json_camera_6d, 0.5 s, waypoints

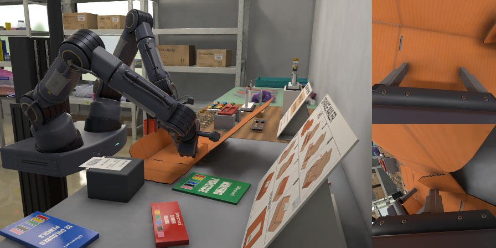R 29 84 1054, 19 42 89, -17 90 -39, 0. L -3 77 1196, 39 92 9, -31 22 -92, 110. Base. Camera 1195, 1 -97 -24
{"right": {"position": [0.029, 0.084, 1.054], "rotation": [0.967, 0.071, -0.246, -0.167, 0.904, -0.394], "gripper": 0.000}, "left": {"position": [-0.003, 0.077, 1.196], "rotation": [0.869, -0.329, -0.369, -0.308, 0.223, -0.925], "gripper": 0.110}, "base": [0.000, 0.000, 0.000]}

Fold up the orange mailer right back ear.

{"right": {"position": [-0.044, 0.065, 1.031], "rotation": [0.966, 0.065, -0.248, -0.175, 0.873, -0.455], "gripper": 0.000}, "left": {"position": [-0.003, 0.084, 1.197], "rotation": [0.869, -0.321, -0.378, -0.318, 0.225, -0.921], "gripper": 0.110}, "base": [0.000, 0.000, 0.000]}
